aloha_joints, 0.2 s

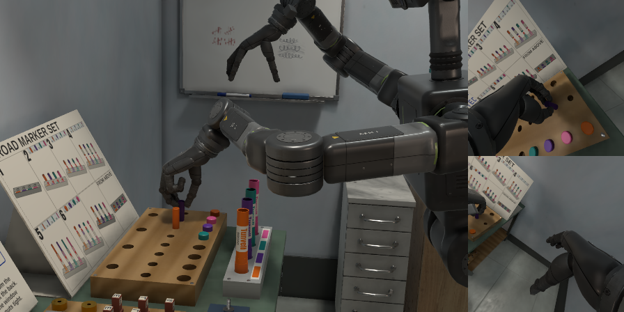R joints 124 61 -75 111 -93 97 -130, 460 -270 292, 0 0 -100, 100 0 0, 96, tips 15 -12 123, 21 106 124, 4 106 125, -13 107 122, -28 104 102. L joints 92 22 -84 90 51 -78 66, 599 32 45, 0 0 -100, -100 6 0, 9, tips 15 -34 124, 24 -58 125, 6 -58 125, -10 -40 64, -21 -39 58. Torso joints 201. Base. Camera 393 1323 481, 7 -97 -24, -100 -8 3
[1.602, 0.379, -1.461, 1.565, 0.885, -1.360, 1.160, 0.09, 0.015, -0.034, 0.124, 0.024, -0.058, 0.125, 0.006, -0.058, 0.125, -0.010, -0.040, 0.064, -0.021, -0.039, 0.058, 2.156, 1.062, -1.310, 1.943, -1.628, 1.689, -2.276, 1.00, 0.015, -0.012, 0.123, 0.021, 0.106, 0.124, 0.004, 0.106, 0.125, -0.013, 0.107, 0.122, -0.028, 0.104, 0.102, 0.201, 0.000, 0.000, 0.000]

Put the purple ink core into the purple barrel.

[1.629, 0.378, -1.440, 1.569, 0.912, -1.389, 1.146, 0.00, 0.015, -0.040, 0.123, 0.024, -0.055, 0.124, 0.006, -0.053, 0.125, -0.010, -0.040, 0.061, -0.021, -0.039, 0.056, 2.157, 1.063, -1.309, 1.944, -1.628, 1.689, -2.276, 1.00, 0.015, -0.012, 0.123, 0.021, 0.106, 0.124, 0.004, 0.106, 0.125, -0.013, 0.107, 0.122, -0.028, 0.104, 0.102, 0.201, 0.000, 0.000, 0.000]
